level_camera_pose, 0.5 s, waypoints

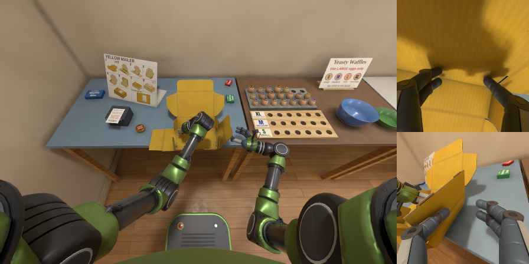R 198 663 462, -55 25 79, 83 24 50, 48, tips 0 -33 145, 12 32 147, -12 32 147. L -51 732 517, -3 89 45, -99 5 -16, 76, tips 0 47 146, 12 -46 147, -12 -46 147. Base. Camera 1575, 0 82 57, 100 0 0
R549666366445525579583524550048t500500500i500500500m500500500 L487683379497589545401505484076t500500500i500500500m500500500 B500500500

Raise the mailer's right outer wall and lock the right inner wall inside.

R557667362448515584576464554050t500499500 L487687379498590544402506484076t500499501i500499501
